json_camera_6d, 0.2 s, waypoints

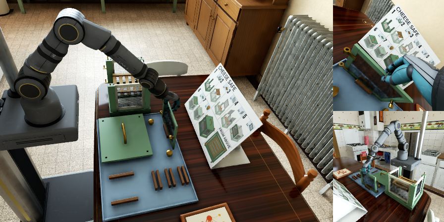R 16 -9 1071, -9 72 69, 96 -11 24, 4, tips 13 32 105, 18 49 105, 4 49 105. Base. Camera 889, 8 -72 -69
{"arm": {"position": [0.016, -0.009, 1.071], "rotation": [-0.252, -0.682, 0.687, 0.964, -0.114, 0.241], "gripper": 0.004, "thumb": [0.013, 0.032, 0.105], "index": [0.018, 0.049, 0.105], "middle": [0.004, 0.049, 0.105]}, "base": [0.000, 0.000, 0.000]}

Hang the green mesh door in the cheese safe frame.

{"arm": {"position": [0.018, -0.021, 1.060], "rotation": [-0.248, -0.682, 0.688, 0.965, -0.111, 0.238], "gripper": 0.000, "thumb": [0.012, 0.042, 0.102], "index": [0.017, 0.043, 0.104], "middle": [0.004, 0.044, 0.103]}, "base": [0.000, 0.000, 0.000]}
